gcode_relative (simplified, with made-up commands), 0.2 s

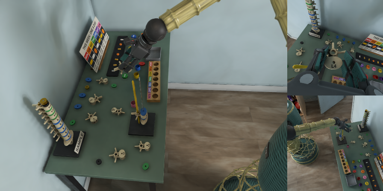R 855 -166 381, 60 20 -77, 31 -95 0, 48. Base. Camera 445 492 1063, 29 -57 -77, -92 -38 -7

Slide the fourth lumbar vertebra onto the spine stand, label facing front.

G91 G1 X-27.1 Y24.0 Z24.0 A-0.5 B0.0 C-5.3 S37.6
